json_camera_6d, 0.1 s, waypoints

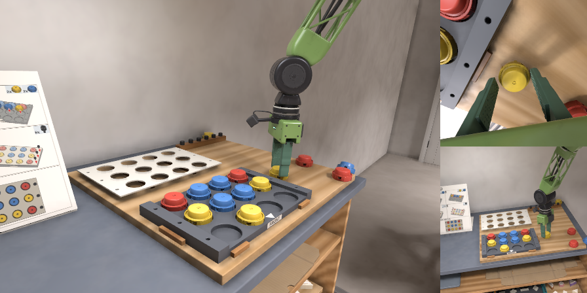R 154 62 763, -5 96 27, -13 -28 95, 54. Base. Camera 301, 5 -96 -28
{"arm": {"position": [0.154, 0.062, 0.763], "rotation": [-0.990, -0.010, -0.137, -0.129, -0.277, 0.952], "gripper": 0.054}, "base": [0.000, 0.000, 0.000]}

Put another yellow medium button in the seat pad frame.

{"arm": {"position": [0.154, 0.063, 0.763], "rotation": [-0.990, -0.018, -0.140, -0.130, -0.274, 0.953], "gripper": 0.028}, "base": [0.000, 0.000, 0.001]}
